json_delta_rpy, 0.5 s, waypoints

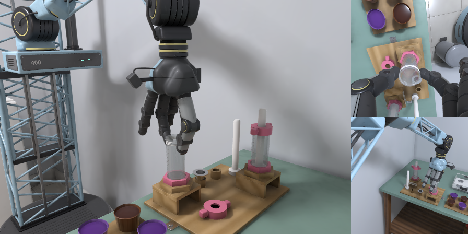R 913 -30 962, 0 0 -100, -97 24 0, 35, tips 0 -30 176, 30 106 172, 0 29 178, -30 102 174. Camera 1332 -430 1164, -70 67 -25, 70 72 -1

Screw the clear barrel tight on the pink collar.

{"arm": {"position": {"x": 0.5, "y": 0.5, "z": 0.3}, "rotation": {"roll": -0.1, "pitch": -0.1, "yaw": -0.3}, "grip": 0.25, "thumb": {"thumb_x": 0.0, "thumb_y": -2.0, "thumb_z": 0.3}, "index": {"index_x": 0.0, "index_y": -0.3, "index_z": 0.2}, "middle": {"middle_x": 0.0, "middle_y": 1.1, "middle_z": 0.0}, "ring": {"ring_x": 0.0, "ring_y": 1.0, "ring_z": 0.0}}}
